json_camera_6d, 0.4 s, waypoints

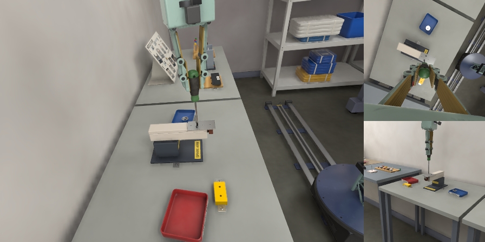R 35 -121 608, 12 80 58, 97 -22 12, 30. Camera 570, -11 -80 -58
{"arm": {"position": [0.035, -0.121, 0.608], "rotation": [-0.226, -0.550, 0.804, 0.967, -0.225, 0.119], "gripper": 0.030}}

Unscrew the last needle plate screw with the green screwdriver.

{"arm": {"position": [0.035, -0.122, 0.608], "rotation": [-0.768, -0.304, 0.564, 0.631, -0.512, 0.583], "gripper": 0.022}}
